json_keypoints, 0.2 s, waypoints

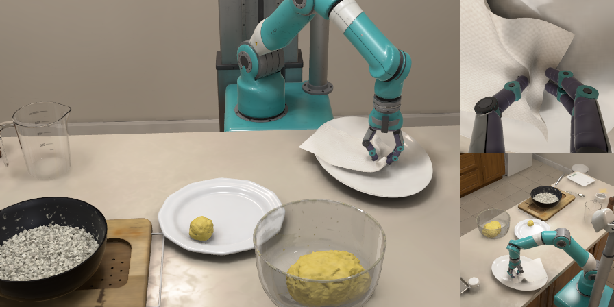R 415 268 24, 1 1 -100, 23 97 1, 18, tips 0 -17 123, 10 16 125, -10 15 124. Camera 1841 -39 916, -85 -2 -52, -1 100 -3
{"arm": {"points": [413.9, 267.8, 143.6, 410.3, 249.8, 23.5, 419.0, 287.2, 23.7], "thumb": [0.0, -17.3, 123.3], "index": [9.7, 15.7, 124.5], "middle": [-9.7, 15.2, 124.1]}}

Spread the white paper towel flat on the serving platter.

{"arm": {"points": [413.2, 266.6, 148.0, 405.0, 228.9, 27.7, 422.8, 305.7, 28.3], "thumb": [0.0, -38.7, 122.1], "index": [9.7, 36.8, 123.7], "middle": [-9.7, 35.7, 123.5]}}
